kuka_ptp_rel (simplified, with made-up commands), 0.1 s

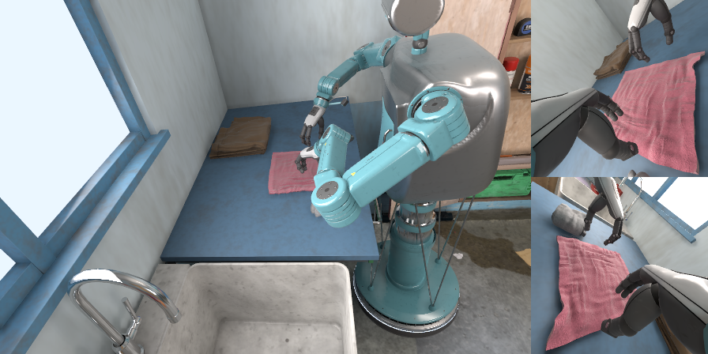R joints 35 72 -50 135 55 -48 16, 373 -206 926, 4 6 -100, 70 71 7, 55, tips 15 12 124, 21 82 126, 4 82 125. L joints 71 31 -91 129 27 -74 67, 381 11 924, 6 -4 -100, -81 58 -7, 56, tips 15 -12 124, 21 -82 125, 4 -82 125. Torso joints 328. Base. Camera 316 922 1634, 20 -77 -61, -98 -12 -17

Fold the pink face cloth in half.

R: PTP_REL {A1 -0.62, A2 -1.17, A3 0.34, A4 -0.02, A5 -2.95, A6 -1.71, A7 3.97}
R: GRIP(56.1)
L: PTP_REL {A1 -0.64, A2 -1.00, A3 0.22, A4 -0.73, A5 -0.78, A6 -2.12, A7 1.79}
L: GRIP(56.3)
